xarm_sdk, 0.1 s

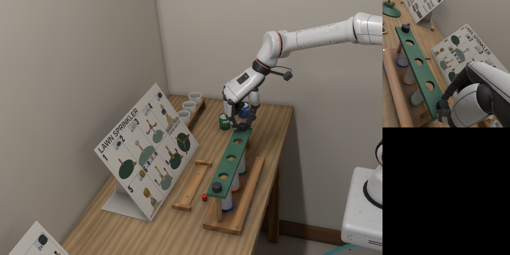R 559 -23 179, 0 -1 -100, 77 64 0, 10, tips 21 45 177, 23 87 178, 10 64 99, -14 59 89, -31 58 80. Base. Camera 147 1163 1046, 38 -73 -57, -91 -40 -9
arm.set_servo_cartesian([559.2, -22.5, 179.1, -179.9, 0.4, 129.7])
arm.set_gripper_position(59)
arm.move_thumb(20.8, 44.6, 176.8)
arm.move_index(23.3, 87.2, 178.2)
arm.move_middle(9.7, 63.7, 99.0)
arm.move_ring(-14.2, 59.2, 88.6)
arm.move_little(-30.8, 58.1, 79.5)
base.move(0.0, 0.0, 0.0)

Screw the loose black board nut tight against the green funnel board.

arm.set_servo_cartesian([558.6, -21.8, 179.7, -180.0, 0.3, 129.6])
arm.set_gripper_position(77)
arm.move_thumb(21.8, 41.6, 176.8)
arm.move_index(22.3, 90.2, 178.2)
arm.move_middle(9.7, 63.6, 98.1)
arm.move_ring(-14.3, 59.2, 88.8)
arm.move_little(-30.4, 58.1, 79.5)
base.move(0.1, 0.1, 0.0)
